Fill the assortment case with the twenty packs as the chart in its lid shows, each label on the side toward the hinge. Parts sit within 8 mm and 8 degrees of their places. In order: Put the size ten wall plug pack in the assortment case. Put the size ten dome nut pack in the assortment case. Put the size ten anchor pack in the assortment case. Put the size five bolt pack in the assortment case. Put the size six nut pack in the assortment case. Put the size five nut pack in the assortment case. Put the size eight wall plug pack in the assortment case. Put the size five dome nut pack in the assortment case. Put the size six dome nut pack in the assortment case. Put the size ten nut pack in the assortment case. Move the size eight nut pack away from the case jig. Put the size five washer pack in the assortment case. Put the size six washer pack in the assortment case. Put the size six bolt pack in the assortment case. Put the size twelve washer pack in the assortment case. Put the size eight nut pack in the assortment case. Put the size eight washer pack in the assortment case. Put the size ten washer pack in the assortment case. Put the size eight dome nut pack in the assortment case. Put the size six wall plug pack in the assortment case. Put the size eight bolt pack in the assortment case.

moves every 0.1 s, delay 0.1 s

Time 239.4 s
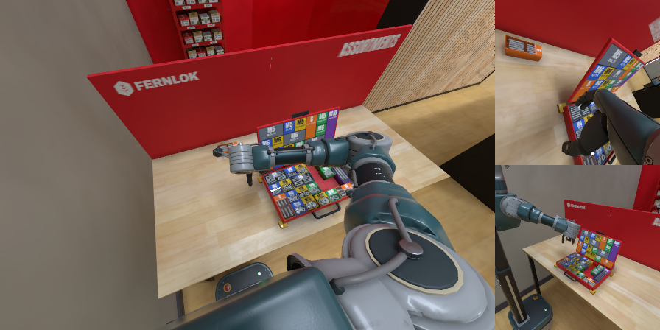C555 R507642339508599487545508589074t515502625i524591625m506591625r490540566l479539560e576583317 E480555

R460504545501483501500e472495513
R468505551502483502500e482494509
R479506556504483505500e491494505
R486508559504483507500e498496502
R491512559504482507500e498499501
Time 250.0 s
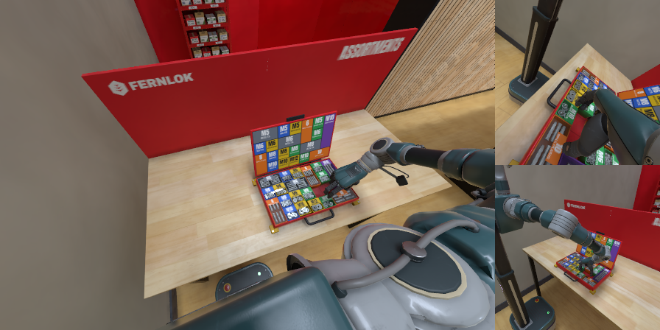C555 R595655326499600497405498467075t514502624i523591625m506591625r490540566l479539560e616554278 E480555

B499465516
B499463517
B499461519
B499459520
B499457520
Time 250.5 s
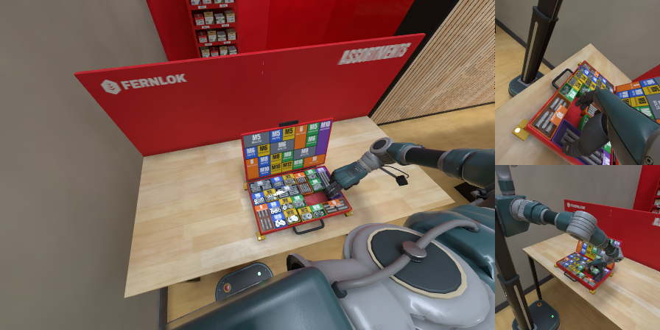C555 R595655326499600497405498467075t514502624i523591625m506591625r490540566l479539560e615554277 E480555

B499455521
B499454522
B499453522
B499452522
B499452522
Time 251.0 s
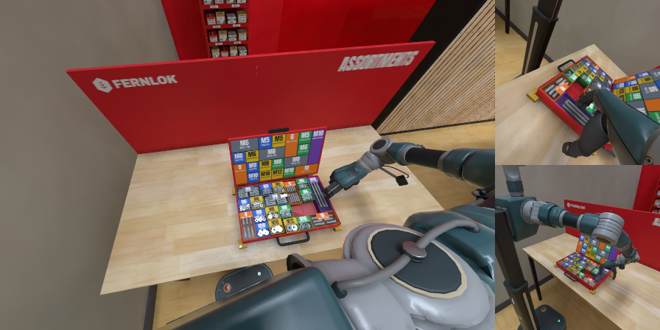C555 R595655326499600497405498467075t514502624i523591625m506591625r490540566l479539560e615554277 E480555

B499452523
B499452523
B499452523
B499453522
B498454521
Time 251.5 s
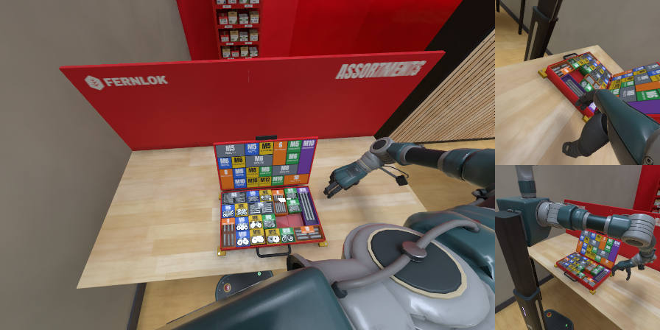C555 R595655326499600497405498467075t514502624i523591625m506591625r490540566l479539560e615554277 E480555

B498455521
B499457520
B499459519
B499461518
B499462518
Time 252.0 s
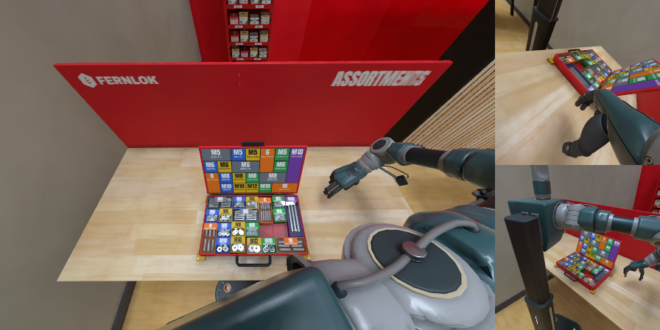C555 R595655326499600497405498467075t514502624i523591625m506591625r490540566l479539560e615554277 E480555

B499465517
B499468515
B499471514
B499473512
B499477511
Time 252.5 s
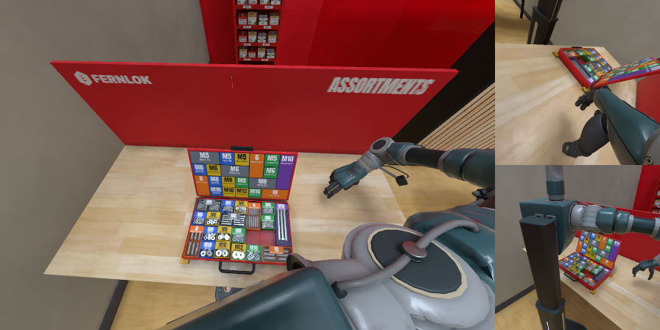C555 R594655326499600497405498467075t514502624i523591625m506591625r490540566l479539560e616554277 E480555

B499480509
B499484508
B500487506
B500491504
B500494503
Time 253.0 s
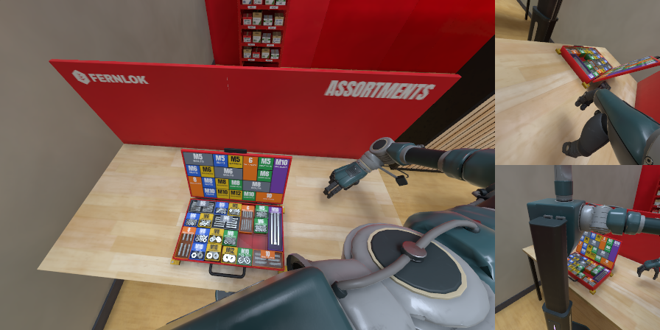C555 R594655326499600497405498467075t514502624i523591625m506591625r490540566l479539560e616554278 E480555

hold
R499499498
hold
hold
hold
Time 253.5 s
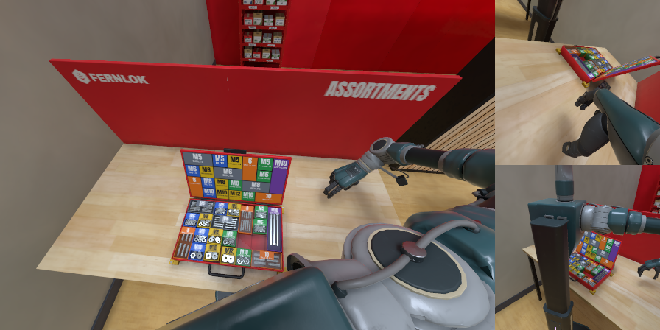C555 R595655326499600497405498467075t514502624i523591625m506591625r490540566l479539560e617554278 E480555

R489508506496502504500
R477516513492503509500
R464522520488504511500
R455522523485503509500
R446516522483501503500e465538539
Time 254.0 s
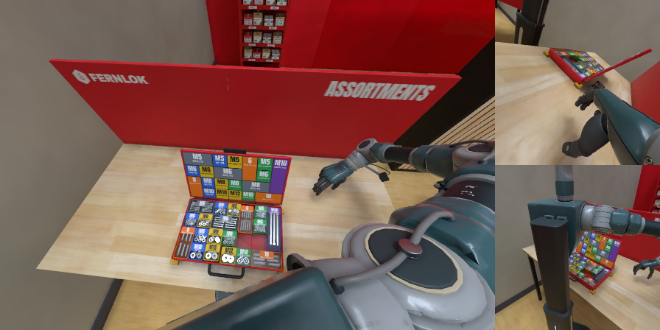C555 R583662332486598484405482473075t514502624i523591625m506591625r490540566l479539560e611562289 E480555

R442505517483500496500e469530530
R441492511485499489500e475512525
R441481507488499485500e479498524
R442475504490499482500e480491523
R443475500491500481500
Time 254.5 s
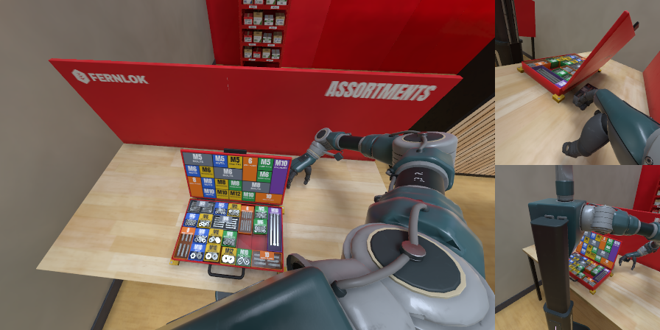C555 R553660339499590457403489478075t514502624i523591625m506591625r490540566l479539560e597572306 E480555

R441479498491501482500
R439485496490502482500
R438495495490502480500e452503531
R440504495491502479500e443505531
R452509497494502482500
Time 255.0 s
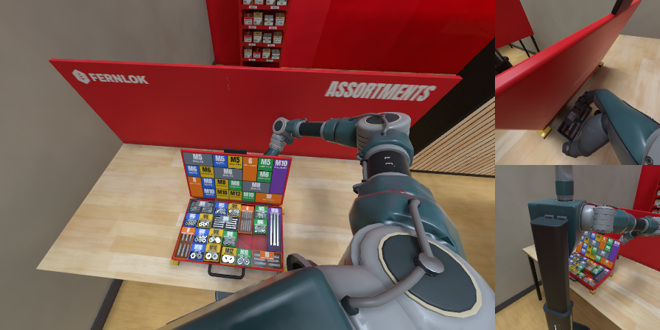C555 R522653337528576441404519479075t514502624i523591625m506591625r490540566l479539560e580571319 E480555

R467511498497501486500
R484508498499500492500
hold
hold
hold
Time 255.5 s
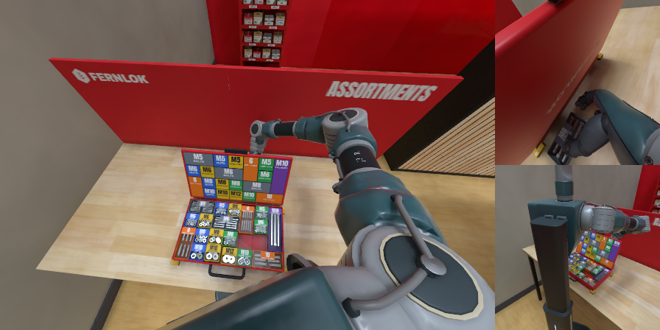C555 R511656337540567437409535479075t514502624i523591625m506591625r490540566l479539560e563574326 E480555

R500512500500500500500
R500523500
R502523499
R505516499
R507510498
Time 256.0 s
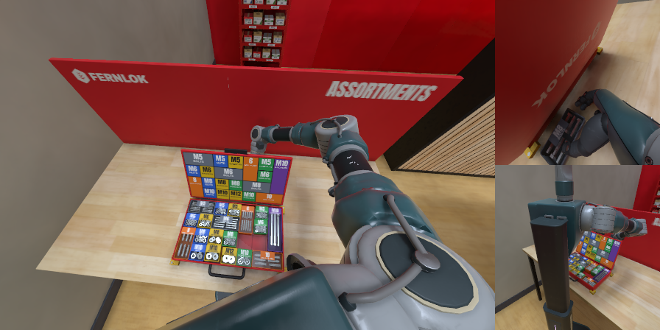C555 R512664337540567437409535479075t514502624i523591625m506591625r490540566l479539560e560578325 E480555

R508504497
R509501498
R509500499e502497500
R512499499
R516499499
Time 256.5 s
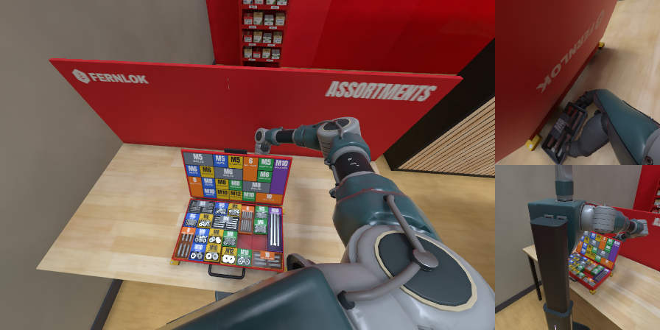C555 R517666337540567437409535479075t514502624i524592625m506592625r490540566l479539560e561580325 E480555

R521500497i500499500
R524499497
R525499498
R524499499
R524499498
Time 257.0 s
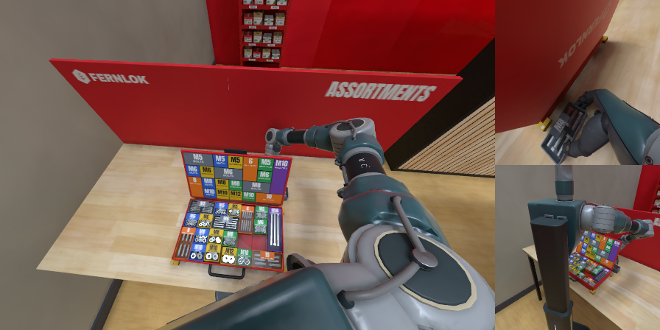C555 R529666337540567437409535479075t514502624i524592625m506592625r490540566l479539560e568578323 E480555

R524499498
R525500498e510496497
R524500498i501499500
R524499499
R524499498
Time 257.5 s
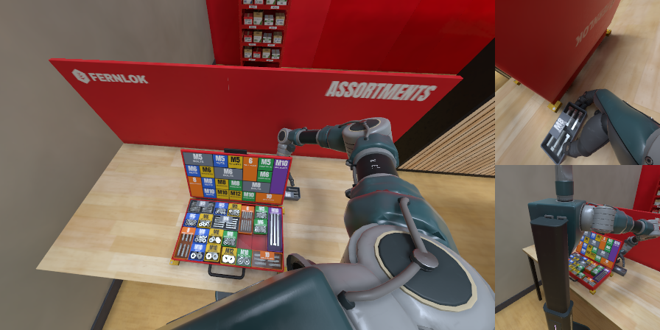C555 R542666336540567438409534479075t514502624i524592625m506592625r490540566l479539560e575576320 E480555

R520499498
R514499498i500499500
R505497499i499499500
R499494499
R496485499
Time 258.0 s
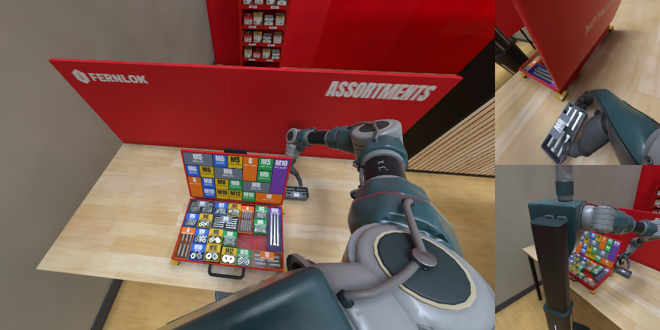C555 R550666336540567437409535479075t514502624i524591625m506591625r490540566l479539560e580575318 E480555

R496477499501501500500
R498478499503507502500i500501500
R501484499506515504500
R503485499510523505500e536483477
R503483499513528506500e543479467
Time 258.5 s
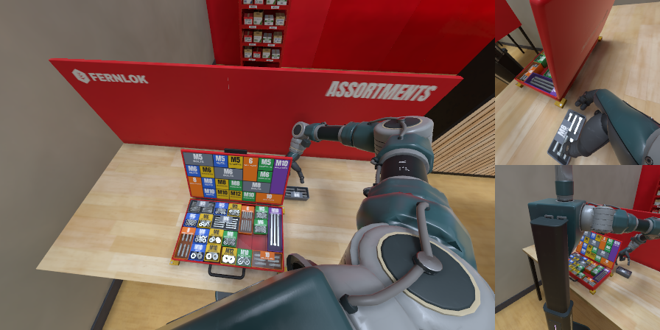C555 R549657336528572437405532495075t514502624i524591625m506591625r490540566l479539560e588569314 E480555

R503482498515531505500e544480460
R502482497515531503500
R503482496515531500500
R504484495515531498500
R508489491515531497500
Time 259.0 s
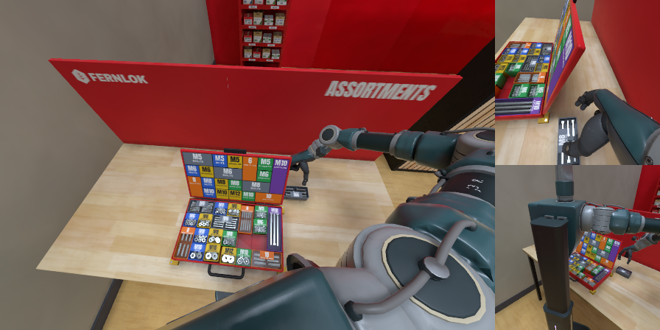C555 R549648337493589454418521553075t514502624i524592625m506591625r490540566l479539560e610558293 E480555

R510494488514529496500
R508498489511524496500
R504500492508519496500
R503502493506516496500
R503503494505515496500
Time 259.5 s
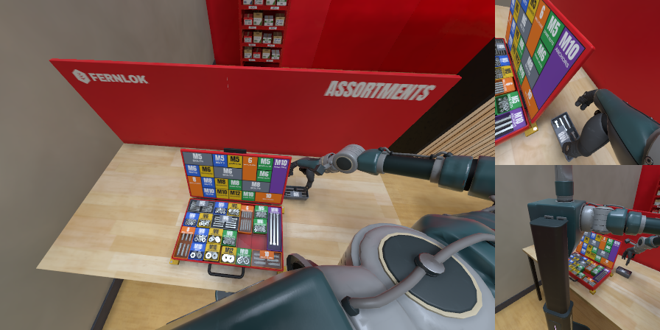C555 R553647334485597479451511586075t514502624i524592625m506591625r490540566l479539560e619553273 E480555

R502505495505515495500
R499506496505516494500
R498507497505516494500
R499508498505517494500
R499510498506522491500
